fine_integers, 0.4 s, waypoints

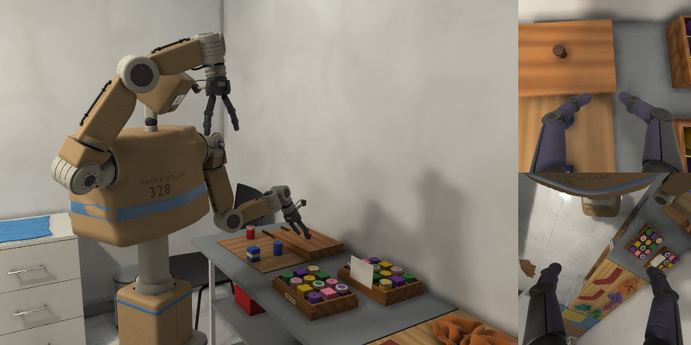R 239 57 648, 14 0 -99, 0 100 0, 126, tips 0 -74 146, 0 74 147. L 234 675 130, 25 46 -85, 88 -47 0, 40, tips 0 29 146, 0 -28 146. Base. Camera 947 -972 781, -48 85 -21, 87 50 1
23907,5689,64797,-5,30037,28,12610,0,-7438,14612,0,7363,14674,23385,67542,12957,-23867,-14316,-6783,4044,0,2925,14562,0,-2778,14623,0,0,0

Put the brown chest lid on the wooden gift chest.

23841,5758,64824,-4,30045,24,12610,0,-7436,14613,0,7360,14675,19594,82733,10406,-23740,-14365,-6807,4140,0,2860,14524,0,-2866,14639,15,-6,1
